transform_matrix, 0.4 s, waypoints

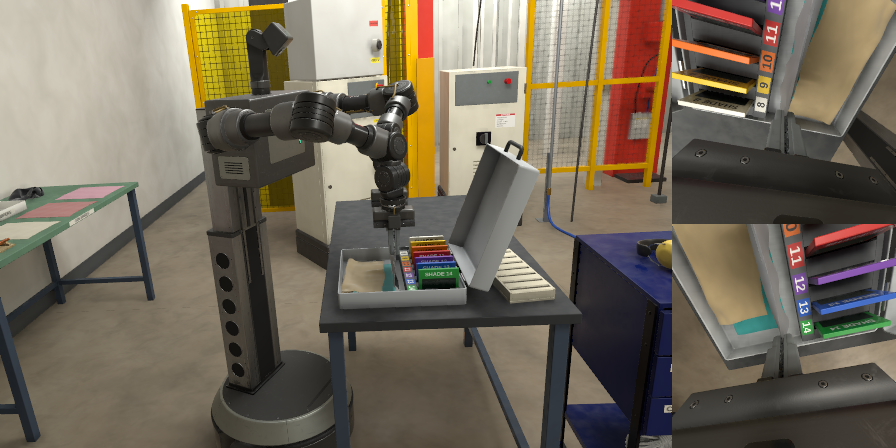R 565 -170 145, 0 0 -100, 91 42 0, 2. L 480 13 145, 0 0 -100, -91 -42 0, 2. Base. Camera 1057 -1415 662, -45 84 -31, 89 46 -6
right matrix: -0.421 0.907 0.000 0.565 0.907 0.421 0.000 -0.170 0.000 0.000 -1.000 0.145; gripper: 0.002
left matrix: 0.420 -0.907 -0.004 0.480 -0.907 -0.420 0.004 0.013 -0.005 0.002 -1.000 0.145; gripper: 0.002
base: 0.000 0.000 0.000

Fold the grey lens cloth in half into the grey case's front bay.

right matrix: -0.421 0.907 -0.008 0.567 0.907 0.421 -0.003 -0.170 0.001 -0.009 -1.000 0.130; gripper: 0.000
left matrix: 0.410 -0.912 -0.011 0.481 -0.912 -0.410 0.006 0.014 -0.010 0.007 -1.000 0.131; gripper: 0.000
